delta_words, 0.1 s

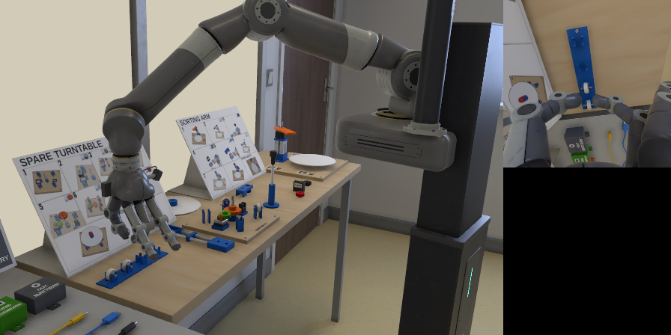R -270 472 1054, 1 100 0, 78 -1 -63, 16, tips 0 -21 158, 30 123 159, 0 19 160, -30 119 162. Base. Camera 1356, 1 27 96, 100 -3 0

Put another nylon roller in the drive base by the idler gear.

R left 5 down 15 near 7 ccw 10t500501500i500503498m500499500r500506494 B500500500
